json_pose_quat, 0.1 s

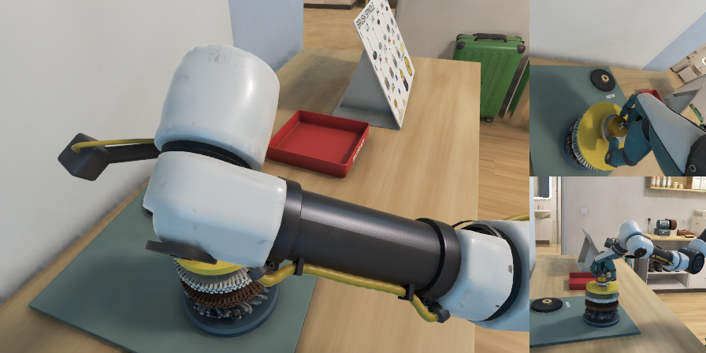R 570 -356 949, 1 1 -100, 28 -96 -1, 27, tips 17 18 107, 16 76 108, 6 44 74, -10 40 66, -21 39 59. Base. Camera 484 -56 1250, 6 -78 -62, -100 -2 -6
{"arm": {"position": [0.570, -0.356, 0.949], "rotation": [0.003, -0.990, -0.140, -0.004], "gripper": 0.027, "thumb": [0.017, 0.018, 0.107], "index": [0.016, 0.076, 0.108], "middle": [0.006, 0.044, 0.074], "ring": [-0.010, 0.040, 0.066], "little": [-0.021, 0.039, 0.059]}, "base": [0.000, 0.000, 0.000]}

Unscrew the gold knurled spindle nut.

{"arm": {"position": [0.570, -0.354, 0.949], "rotation": [0.001, -0.996, 0.091, 0.000], "thumb": [0.016, 0.018, 0.107], "middle": [0.006, 0.043, 0.073], "ring": [-0.010, 0.041, 0.066]}}
